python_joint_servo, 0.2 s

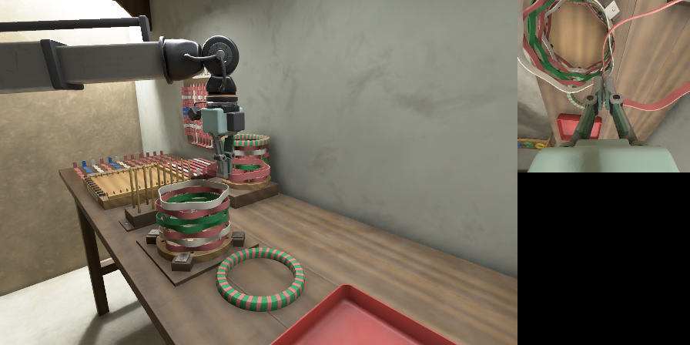R joints 34 94 154 154 0 -94 -134, 684 -431 168, 0 0 -100, 98 18 0, 2. Torso joints 649. Base. Camera 364 -893 327, 65 71 -28, 74 -67 0
arm.servo_j([0.597, 1.644, 0.154, 0.154, -0.001, -1.640, -2.347])
arm.gripper.move(0.002)
torso.move(0.649)
base.move(0.000, 0.000, 0.000)

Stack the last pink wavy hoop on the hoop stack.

arm.servo_j([0.661, 1.649, 0.129, 0.129, -0.001, -1.653, -2.506])
arm.gripper.move(0.000)
